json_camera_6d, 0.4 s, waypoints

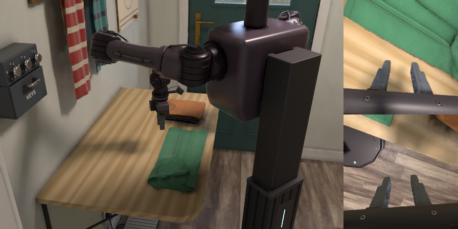R 253 -30 1639, 1 88 48, -25 -46 85, 33. L -46 43 1506, 1 88 47, 25 46 -85, 34. Base. Camera 861, 0 -88 -47
{"right": {"position": [0.253, -0.030, 1.639], "rotation": [-0.969, 0.126, -0.213, -0.247, -0.461, 0.852], "gripper": 0.033}, "left": {"position": [-0.046, 0.043, 1.506], "rotation": [0.967, -0.126, 0.222, 0.255, 0.457, -0.852], "gripper": 0.034}, "base": [0.000, 0.000, 0.000]}

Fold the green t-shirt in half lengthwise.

{"right": {"position": [0.199, -0.002, 1.634], "rotation": [-0.999, 0.018, -0.029, -0.034, -0.401, 0.915], "gripper": 0.033}, "left": {"position": [-0.021, 0.029, 1.579], "rotation": [0.999, -0.016, 0.041, 0.044, 0.394, -0.918], "gripper": 0.034}, "base": [0.000, 0.000, 0.000]}
